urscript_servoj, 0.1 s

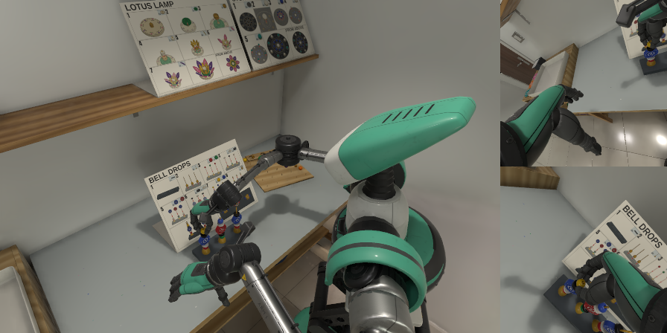R joints 94 17 -87 93 48 -91 88, 556 27 135, 1 1 -100, 97 -23 1, 12, tips 14 32 124, 23 59 125, 6 61 126, -10 42 56, -22 42 51. L joints 51 98 -26 136 81 -71 45, 415 299 231, -1 0 -100, -100 0 1, 96, tips 15 12 123, 21 -106 124, 4 -106 125, -13 -107 122, -28 -104 102. Torso joints 223. Base. Camera 180 654 883, 26 -78 -56, -95 -31 0
servoj([1.6429, 0.2921, -1.5135, 1.6246, 0.8415, -1.5833, 1.5444]) # right
rq_move(222) # right
set_thumb([0.014, 0.032, 0.124]) # right
set_index([0.023, 0.059, 0.125]) # right
set_middle([0.006, 0.061, 0.126]) # right
set_ring([-0.010, 0.042, 0.056]) # right
set_little([-0.022, 0.042, 0.051]) # right
servoj([0.8867, 1.7096, -0.4478, 2.3759, 1.4103, -1.2323, 0.7921]) # left
rq_move(0) # left
set_thumb([0.015, 0.012, 0.123]) # left
set_index([0.021, -0.106, 0.124]) # left
set_middle([0.004, -0.106, 0.125]) # left
set_ring([-0.013, -0.107, 0.122]) # left
set_little([-0.028, -0.104, 0.102]) # left
set_torso([0.223])
set_base([0.000, 0.000, 0.0000])

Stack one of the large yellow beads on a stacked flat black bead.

servoj([1.6494, 0.2921, -1.5283, 1.6234, 0.8477, -1.5730, 1.5522]) # right
rq_move(254) # right
set_thumb([0.014, 0.043, 0.121]) # right
set_index([0.023, 0.056, 0.124]) # right
set_middle([0.006, 0.053, 0.123]) # right
set_ring([-0.011, 0.042, 0.057]) # right
set_little([-0.021, 0.042, 0.051]) # right
servoj([0.8855, 1.7101, -0.4496, 2.3762, 1.4087, -1.2304, 0.7926]) # left
